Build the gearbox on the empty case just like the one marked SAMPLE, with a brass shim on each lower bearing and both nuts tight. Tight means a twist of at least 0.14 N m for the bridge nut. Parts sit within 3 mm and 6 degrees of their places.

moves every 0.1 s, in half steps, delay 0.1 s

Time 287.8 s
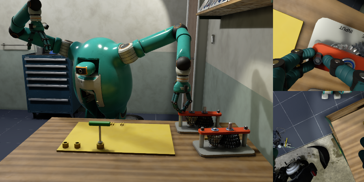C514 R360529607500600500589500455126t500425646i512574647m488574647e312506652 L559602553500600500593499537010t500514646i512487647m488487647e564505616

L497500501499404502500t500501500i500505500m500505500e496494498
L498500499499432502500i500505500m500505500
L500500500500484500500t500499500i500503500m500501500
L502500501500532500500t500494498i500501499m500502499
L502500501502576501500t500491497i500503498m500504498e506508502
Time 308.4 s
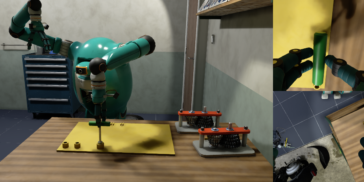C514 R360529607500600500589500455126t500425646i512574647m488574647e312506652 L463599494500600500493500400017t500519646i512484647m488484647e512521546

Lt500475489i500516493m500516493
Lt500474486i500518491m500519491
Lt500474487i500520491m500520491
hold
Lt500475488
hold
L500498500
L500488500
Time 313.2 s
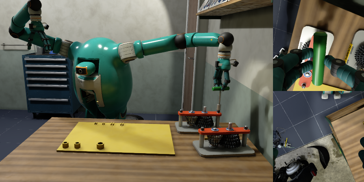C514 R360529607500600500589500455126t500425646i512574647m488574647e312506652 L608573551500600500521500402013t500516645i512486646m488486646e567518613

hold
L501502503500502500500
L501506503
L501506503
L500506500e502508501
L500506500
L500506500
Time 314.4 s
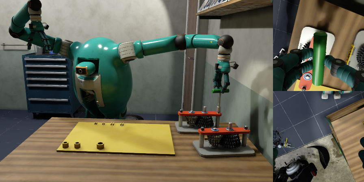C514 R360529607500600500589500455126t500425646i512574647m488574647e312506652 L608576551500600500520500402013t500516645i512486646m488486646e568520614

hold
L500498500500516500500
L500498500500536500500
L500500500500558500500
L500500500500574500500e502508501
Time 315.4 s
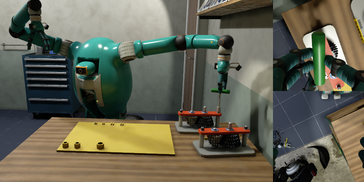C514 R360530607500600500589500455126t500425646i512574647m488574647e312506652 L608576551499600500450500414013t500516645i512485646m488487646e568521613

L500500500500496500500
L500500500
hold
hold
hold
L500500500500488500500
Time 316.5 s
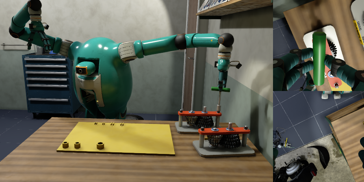C514 R360529607500600500589500455126t500425646i512574647m488574647e312506652 L608572551500600500457500410013t500516645i512485646m488486646e568519613

L443450502500514500500e501498529
L417468503500518500500e500492541
L402486503500520500500e500484543
L397500503500520500500e500490537
L397508503500520500500e499500528
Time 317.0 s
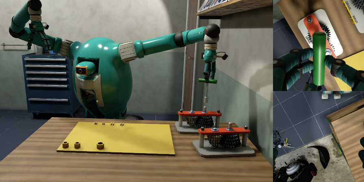C514 R360529607500600500589500455126t500425646i512574647m488574647e312506652 L588563551500600500444500417013t500516645i512485646m488486646e568516621

L397514503501520503500e499506519
L400518502501520503500e500506511
L409522501499518502500e502506505
L435528501499510502500
R500502500 L462530502
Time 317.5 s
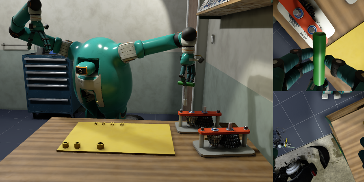C514 R360529607500600500589500455126t500425646i512574647m488574647e312506652 L562568552501600500430500428013t500516645i512485646m488486646e568517626

L483520499
hold
L500500500
hold
hold
L503504499500502500500
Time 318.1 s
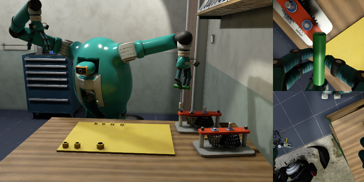C514 R360530607500600500589500455126t500425646i512574647m488574647e312506652 L559571552500600500430500428013t500516645i512485646m488486646e568517626

L504508500500504500500
L504506500
hold
hold
hold
L500500500500504500500
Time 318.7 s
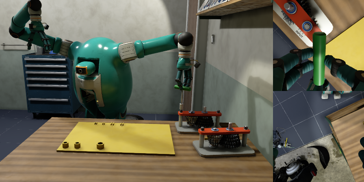C514 R360529607500600500589500455126t500425646i512574647m488574647e312506652 L560573552500600500429500430013t500516645i512485646m488486646e568517626

L500502500500510500500
L500504500500510500500
L498504499
L498506499
L500506500
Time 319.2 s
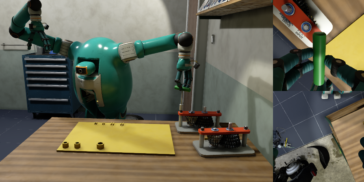C514 R360529607500600500589500455126t500425646i512574647m488574647e312506652 L560574552500600500425500434013t500516645i512485646m488486646e568517626

L502506501
L500508500
L500506500
hold
L500500500
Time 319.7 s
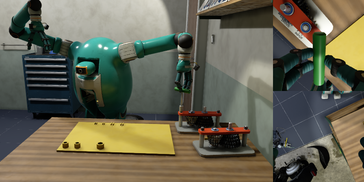C514 R360530607500600500589500455126t500425646i512574647m488574647e312506652 L560576552500600500425500434013t500516645i512485646m488486646e568517626

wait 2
L500498500500516500500
L500498500500532500500e502508501
L498500499500540500500t500476488i500521490
L498500499500544500500
L500500500500546500500
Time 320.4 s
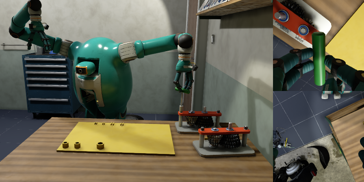C514 R360530607500600500589500455126t500425646i512574647m488574647e312506652 L560576552500600500412500452013t500517645i512485646m488487646e568518626

L500500500500544500500e502508501
L500500500500534500500
L500500500500524500500
L500500500500496500500
hold
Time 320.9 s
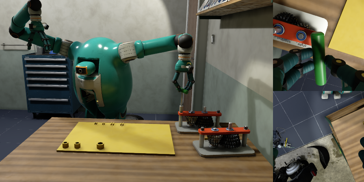C514 R360530607500600500589500455126t500425646i512574647m488574647e312506652 L559576552500600500402500479013t500517645i512485646m488487646e568519626

hold
hold
hold
L500500500500490500500
L500498500500480500500
L500488500500484500500
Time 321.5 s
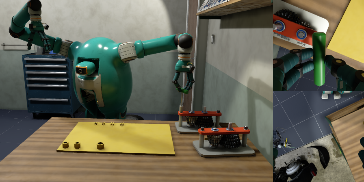C514 R360530607500600500589500455126t500425646i512574647m488574647e312506652 L560576552500600500405500469013t500517645i512485646m488487646e568519626

L496474498
L477464486500492500500e501498483
L455462473500486500500e500496463
L431478458500478500500e497490445
L414496447500472500500e491484432
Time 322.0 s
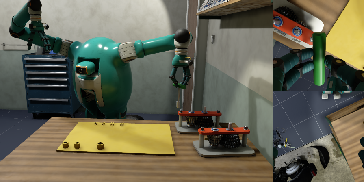C514 R360529607500600500589500455126t500425646i512574647m488574647e312506652 L553568548500600500409500458013t500517645i512485646m488487646e568518622

L407508442500470500500e487484421
L406512444500470500500e481486419
L408514445499470502500e477486419
L408518445500470500500e470490414
L406516444498470499500
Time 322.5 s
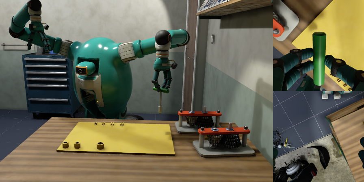C514 R360530607500600500589501455126t500425646i512574647m488574647e312506652 L528571533500600500424500435013t500517645i512485646m488487646e564514601

L406516444500470500500
L408516445499468502500
L408518445499468502500
L408518445498470499500
L408516445498470499500
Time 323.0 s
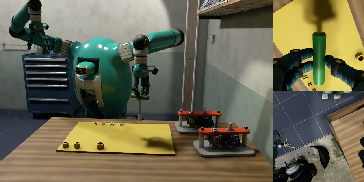C514 R360529607500600500589501455126t500425646i512574647m488574647e312506652 L503577518500600501446500416013t500517645i512485646m488487646e552512577

L408516445500470500500e429498430
L410516446499470502500
L408516445497470501500
L409522447500470500500
L411526448500472500500
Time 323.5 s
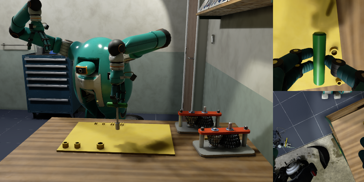C514 R360530607500600500589500455126t500425646i512574647m488574647e312506652 L478582503500600500472501404013t500517645i512485646m488487646e532513558

L418530451498476499500
L445536466497484501500
L474536485497494501500
L495524496
hold
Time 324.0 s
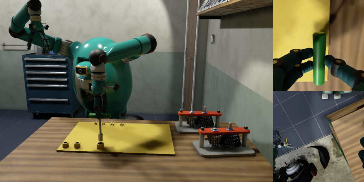C514 R360530607500600500589500455126t500425646i512574647m488574647e312506652 L463591494500600500487500401013t500517645i512485646m488487646e514519548

L500500500
hold
hold
L497504501
L497508503
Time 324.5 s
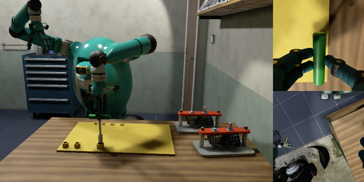C514 R360530607500600500589500455126t500425646i512574647m488574647e312506652 L463591494500600500487500401013t500517645i512485646m488487646e514520547

L497506503
hold
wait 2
L500500500
L501504498
L501508498
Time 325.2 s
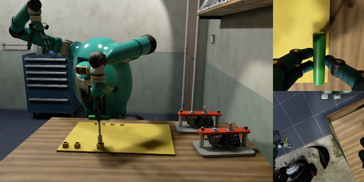C514 R360529607500600500589500455126t500425646i512574647m488574647e312506652 L463592494500600500486500401013t500517645i512485646m488487646e513520547

L500508500
L500508500
L500508500
L500510500
L500510500
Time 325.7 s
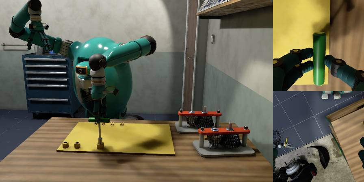C514 R360530607500600500589500455126t500425646i512574647m488574647e312506652 L463595494500600500486500401013t500517645i512485646m488487646e513521547

L500510500
L500510500
L500510500
L500510500
L500506500
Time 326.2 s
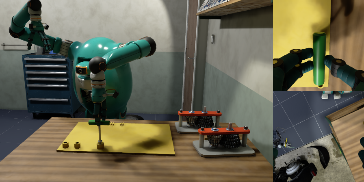C514 R360530607500600500589500455126t500425646i512574647m488574647e312506652 L463598494500600500486500401013t500517645i512485646m488487646e513522547

L500502500
L500500500
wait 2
Lt500487495i500511496m500510496
Lt500500501i500501500m500501500
Lt500502500i500499500m500499500
Lt500502500i500497500m500498500
L500502500t500503499i500496500m500496500
Lt500505500i500494500m500492500
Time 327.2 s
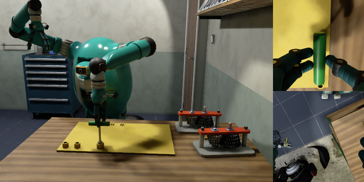C514 R360530607500600500589500455126t500425646i512574647m488574647e312506652 L463598494500600500486500401018t500519646i512483647m488485647e513523547

hold
Lt500502500m500496500
hold
Li500499500
L500492500
L500476500
